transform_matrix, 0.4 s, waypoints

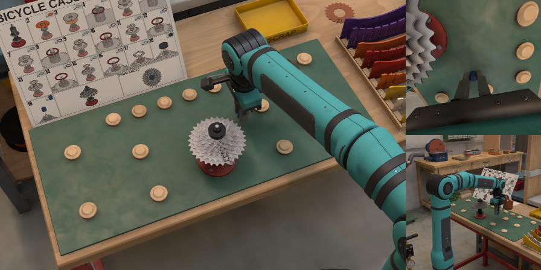R 581 156 40, 0 0 -100, 99 14 0, 18. Camera -157 408 1143, 53 -11 -84, -24 -97 -2
matrix: -0.139 0.990 0.004 0.581 0.990 0.139 0.002 0.156 0.001 0.004 -1.000 0.040; gripper: 0.018

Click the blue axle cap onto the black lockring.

matrix: -0.140 0.990 0.003 0.564 0.990 0.140 0.002 0.172 0.002 0.003 -1.000 0.171; gripper: 0.000
